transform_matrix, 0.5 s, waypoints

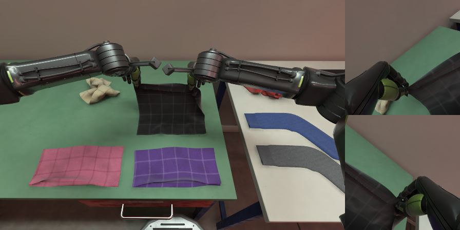R 582 -70 974, 15 1 -99, 99 1 15, 0, tips 18 40 125, 22 53 126, 4 47 125, -13 47 122, -28 49 109. L 584 137 989, 13 1 -99, -99 -1 -13, 0, tips 15 -39 126, 22 -52 126, 4 -50 126, -13 -47 121, -28 -49 109. Base. Head 0 52. Camera 100 1 1404, 62 0 -79, 0 -100 0
right matrix: -0.011 0.989 0.146 0.582 1.000 0.010 0.008 -0.070 0.007 0.146 -0.989 0.974; gripper: 0.000; thumb: 0.018 0.040 0.125; index: 0.022 0.053 0.126; middle: 0.004 0.047 0.125; ring: -0.013 0.047 0.122; little: -0.028 0.049 0.109
left matrix: 0.016 -0.991 0.135 0.584 -1.000 -0.014 0.011 0.137 -0.009 -0.135 -0.991 0.989; gripper: 0.000; thumb: 0.015 -0.039 0.126; index: 0.022 -0.052 0.126; middle: 0.004 -0.050 0.126; ring: -0.013 -0.047 0.121; little: -0.028 -0.049 0.109
base: 0.000 0.000 0.000
head: 0.004 0.900

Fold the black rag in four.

right matrix: -0.012 0.997 0.078 0.625 1.000 0.011 0.008 -0.070 0.007 0.078 -0.997 0.947; thumb: 0.016 0.055 0.119; index: 0.021 0.042 0.122; middle: 0.004 0.043 0.123
left matrix: 0.014 -0.998 0.068 0.632 -1.000 -0.013 0.011 0.138 -0.010 -0.068 -0.998 0.961; thumb: 0.017 -0.058 0.119; index: 0.020 -0.039 0.122; middle: 0.004 -0.046 0.124
head: 0.003 0.900
